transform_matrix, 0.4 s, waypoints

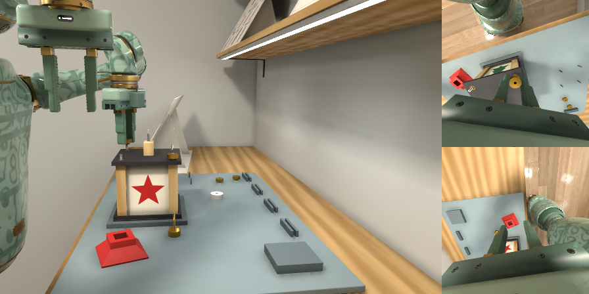R 362 -301 291, 0 0 -100, -99 -11 0, 35. L 392 58 184, 0 0 -100, 50 87 0, 24. Base. Camera 487 -805 322, 16 97 -18, 99 -16 2
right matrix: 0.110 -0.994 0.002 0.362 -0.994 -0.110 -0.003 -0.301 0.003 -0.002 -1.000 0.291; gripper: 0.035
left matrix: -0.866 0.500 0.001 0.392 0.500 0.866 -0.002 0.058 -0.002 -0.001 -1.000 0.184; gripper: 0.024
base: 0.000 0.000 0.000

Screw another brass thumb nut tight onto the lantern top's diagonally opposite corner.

left matrix: -0.866 0.500 0.002 0.392 0.500 0.866 -0.002 0.057 -0.003 -0.001 -1.000 0.175; gripper: 0.014
